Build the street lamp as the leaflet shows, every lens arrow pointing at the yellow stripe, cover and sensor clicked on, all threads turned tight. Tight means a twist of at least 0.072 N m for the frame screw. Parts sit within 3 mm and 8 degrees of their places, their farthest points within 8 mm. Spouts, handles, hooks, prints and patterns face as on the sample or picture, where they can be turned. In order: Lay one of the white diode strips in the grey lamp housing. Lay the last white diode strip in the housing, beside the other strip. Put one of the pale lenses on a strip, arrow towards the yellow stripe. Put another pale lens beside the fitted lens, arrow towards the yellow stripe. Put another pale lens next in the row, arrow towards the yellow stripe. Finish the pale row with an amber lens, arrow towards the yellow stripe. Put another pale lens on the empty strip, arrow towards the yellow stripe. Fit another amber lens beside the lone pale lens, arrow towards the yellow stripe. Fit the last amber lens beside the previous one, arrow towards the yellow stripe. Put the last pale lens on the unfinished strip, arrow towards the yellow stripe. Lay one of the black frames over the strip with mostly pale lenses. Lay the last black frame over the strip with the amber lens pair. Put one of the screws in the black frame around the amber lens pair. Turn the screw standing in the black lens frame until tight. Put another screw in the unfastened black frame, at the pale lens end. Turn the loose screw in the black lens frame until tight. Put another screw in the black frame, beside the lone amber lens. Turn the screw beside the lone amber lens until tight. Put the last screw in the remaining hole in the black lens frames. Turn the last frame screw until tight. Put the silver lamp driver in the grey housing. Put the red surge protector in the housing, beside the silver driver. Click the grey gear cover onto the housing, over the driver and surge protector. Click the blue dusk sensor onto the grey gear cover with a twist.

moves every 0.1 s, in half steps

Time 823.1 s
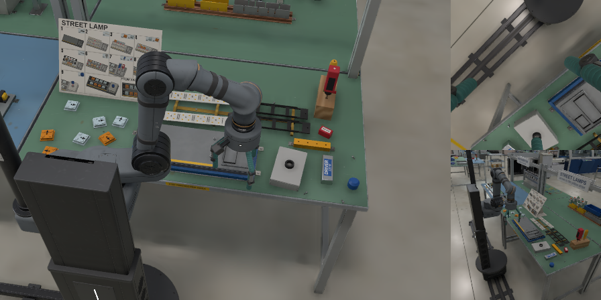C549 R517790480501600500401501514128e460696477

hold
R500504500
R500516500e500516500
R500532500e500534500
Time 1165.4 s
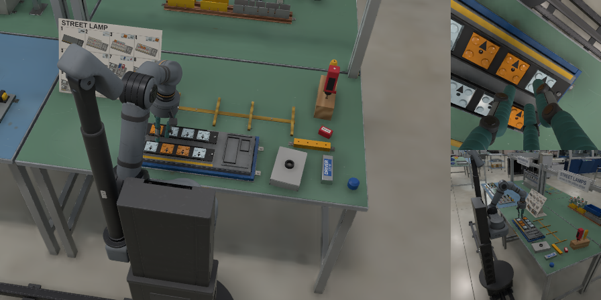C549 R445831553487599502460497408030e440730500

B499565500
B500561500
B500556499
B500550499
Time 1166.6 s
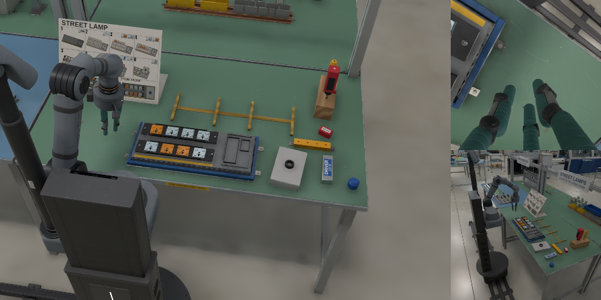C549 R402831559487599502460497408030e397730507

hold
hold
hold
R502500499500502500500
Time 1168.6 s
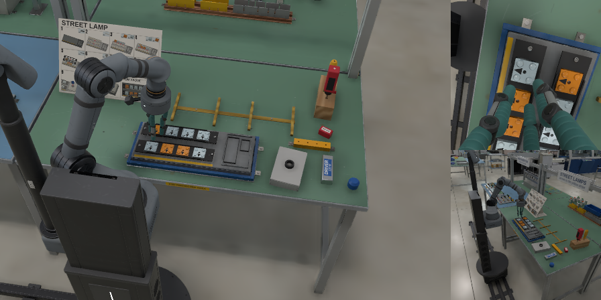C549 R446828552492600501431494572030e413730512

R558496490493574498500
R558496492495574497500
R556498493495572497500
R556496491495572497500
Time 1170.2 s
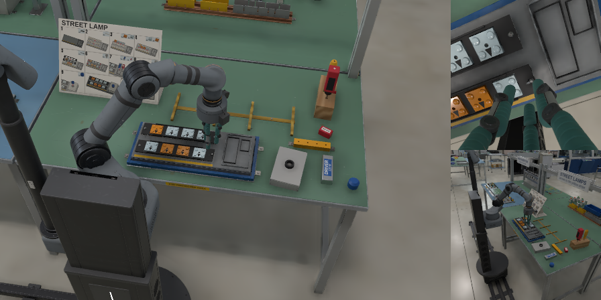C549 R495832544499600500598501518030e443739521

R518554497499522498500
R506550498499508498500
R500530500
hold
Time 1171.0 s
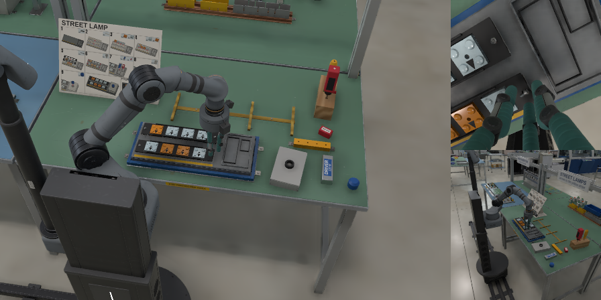C549 R497840544500600501599500512022e447744521

R507506496
R506508498
R504510499
R500510500
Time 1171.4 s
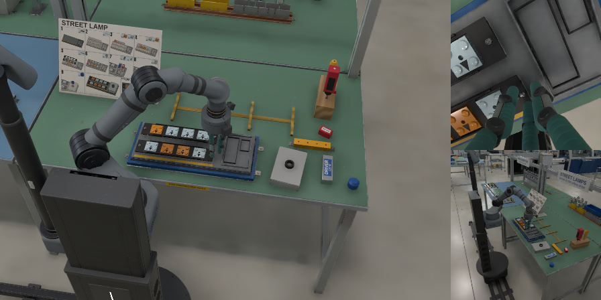C549 R498842543499600500599500512021e448745521

R500510500
R500510500
R500510500
R500508500
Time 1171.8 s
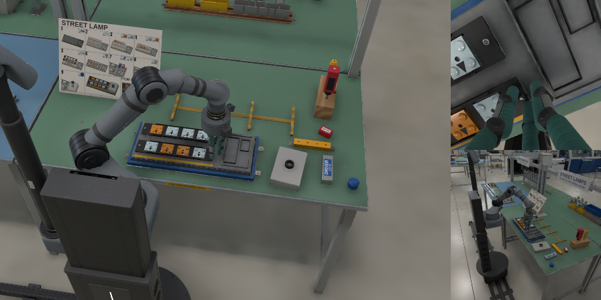C549 R498844543500600500599500512021e449745522

R500508500
R500506500
R500506500
R500500500
hold
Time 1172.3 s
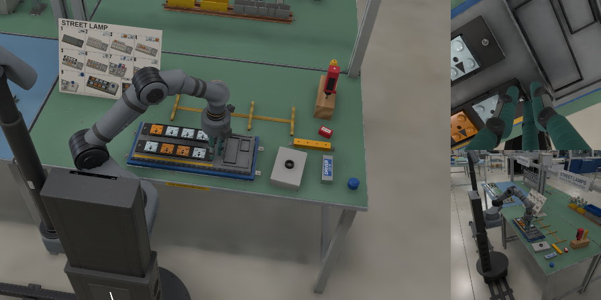C549 R498845543500600500599500512021e449746522

hold
hold
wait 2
R500500500499500498487
R500498500
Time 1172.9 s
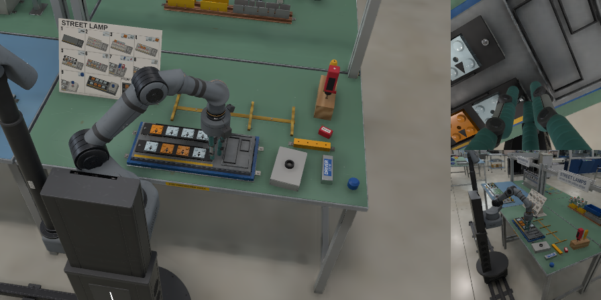C549 R498845543500600500599500512021e449746522

R500498500500500500500
hold
hold
hold
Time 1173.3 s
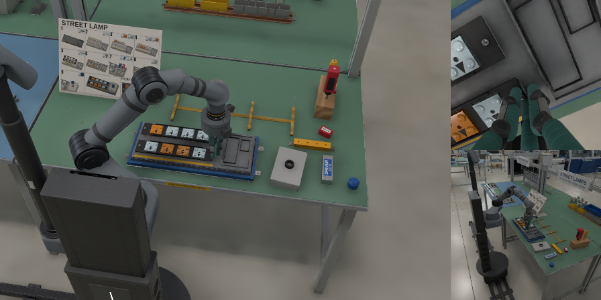C549 R498844543500600500599500512011e449746522

hold
R500498500500500500504
R500482500503496501500
R500466500506488505500
R498466501516468512500
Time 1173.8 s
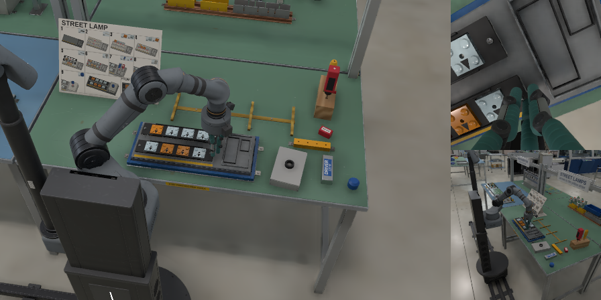C549 R498841543499600502599501516011e448744521

R498478501526450517500
R498486501535442518500
R498490501538440515500
R498494501540442513500
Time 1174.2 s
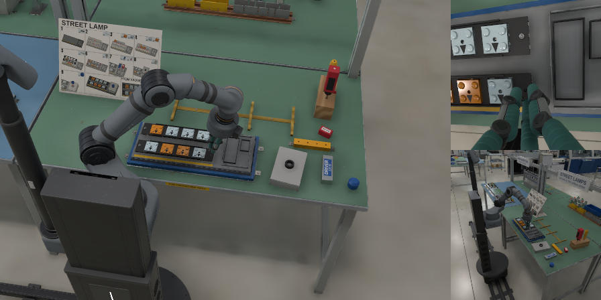C549 R497837543483596521583503555011e457744516

R498496501543442510500
R498496501545444505500
R500496500547446502500
R500496500550448499500e557538474
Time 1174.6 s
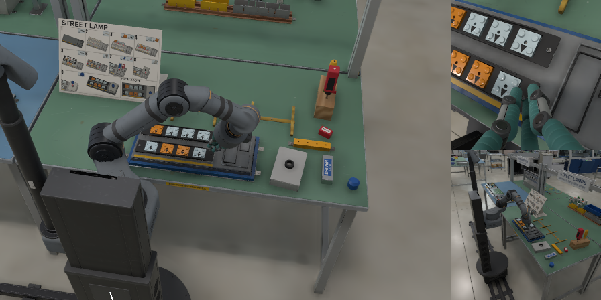C549 R497836543466585539554484582011e469748511

R500496500554450498500
R497496499555454495500
R497498499556458493500
R497500499557460489500
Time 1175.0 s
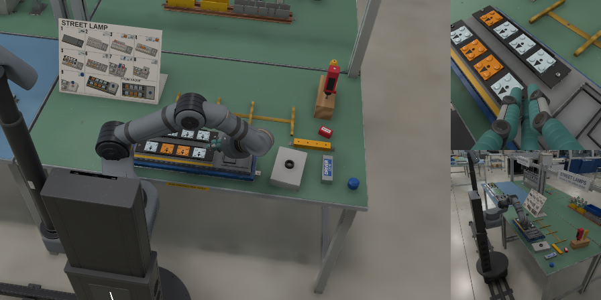C549 R497835543451567556523448582011e481757505

R499500498559462488500
R499500498560466485500
R501502497562470485500
R499506498564474482500
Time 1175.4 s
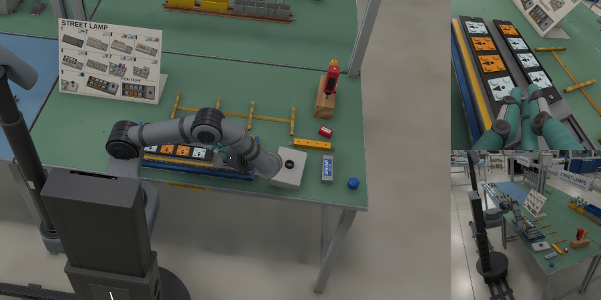C549 R496835542441544567498416554011e494766500

R501512497562478483500e554562477
R499522498548486485500
R499528498531492491500
R500520500
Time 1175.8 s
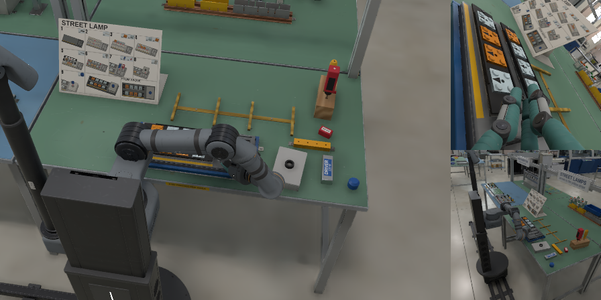C549 R496839542436526572485404522011e504779496

hold
R498500501499500498500
hold
R500500500
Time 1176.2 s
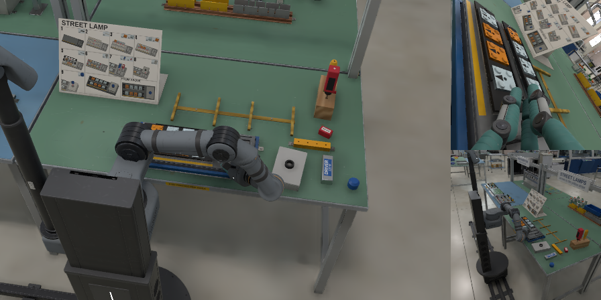C549 R496841542436525573484403518011e504779496

hold
hold
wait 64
R500502500
R499504498
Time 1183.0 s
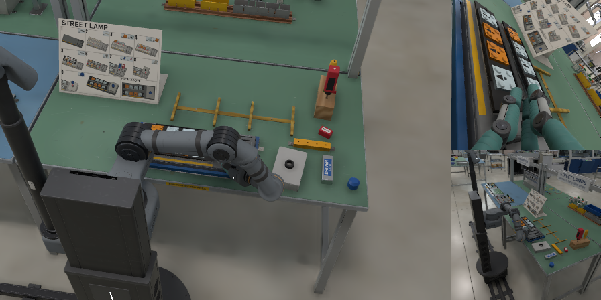C549 R496841542436525572484403518011e504779496

R499506496
R497508497
R497506499
R497506499
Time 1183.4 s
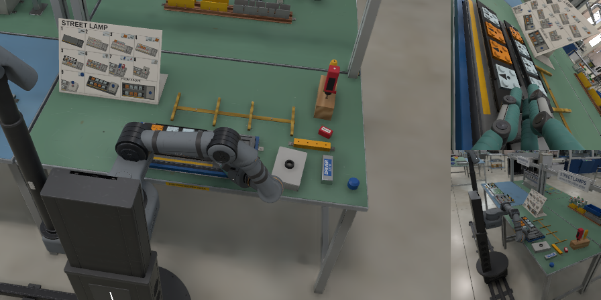C549 R496842541436524573484403518011e504780495

R499506498
R500504500
R500504500
R500504500
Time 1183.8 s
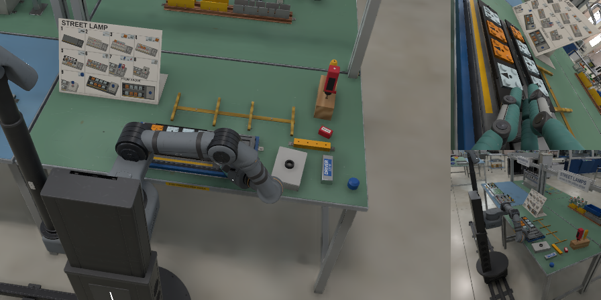C549 R496843541436525572484403518011e504781495

R500506500
R500506500
R500504500
hold
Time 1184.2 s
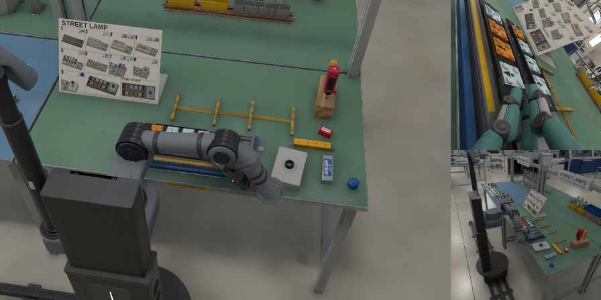C549 R496844541436525573484403518011e505782495

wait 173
R501500497
hold
R502500499500500500510
R500500500500500500504
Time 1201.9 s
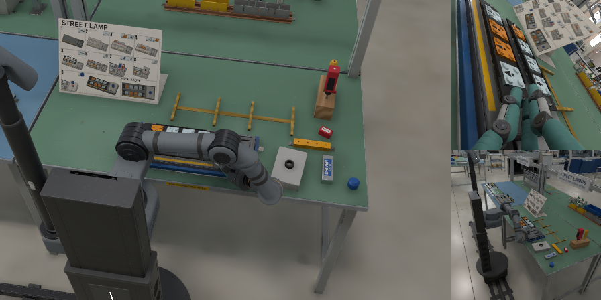C549 R496844541436525573484403518011e505782495

R502500499500500500507
R506498494
R511492488
R510482486501500496500
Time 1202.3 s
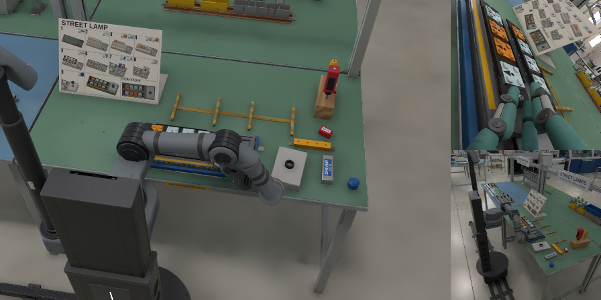C549 R497843540436525572484403518018e506782494

R506472492501498491500
R500474500507490469500
R497484503512484450500
R497492503510488464500
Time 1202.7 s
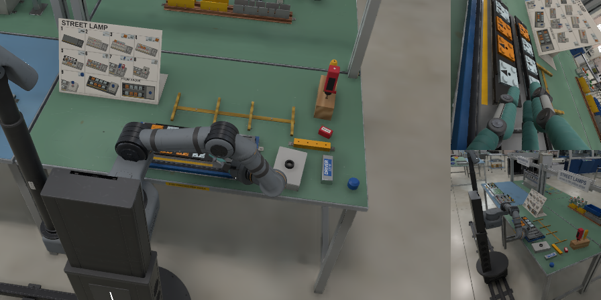C549 R498838539438535570462408512018e501772496

R498498501504496486500
hold
hold
hold
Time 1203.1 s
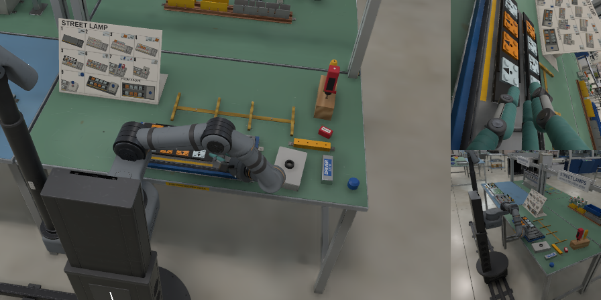C549 R497838539439538569456411510018e500771496

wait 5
Re553452490
R501498502
hold
R500500500
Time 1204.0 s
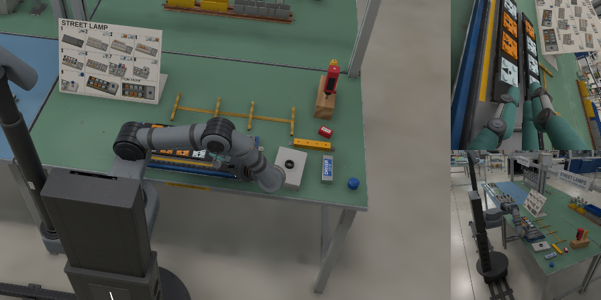C549 R497838539439537569456411510018e500771496

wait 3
Re553452490
Re553452490
Re553452490
Re553452490
Re553452490
Re553452490
Re553452490
Re553452490
Re626398459
Re698368401
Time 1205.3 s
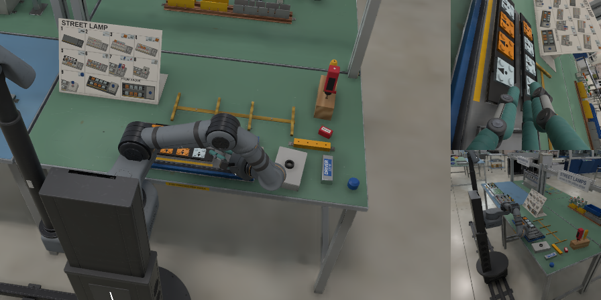C549 R498837541438537569456411508018e504767496

hold
Re610422389
R453502450491504499512
R437504438493496479500e512418390
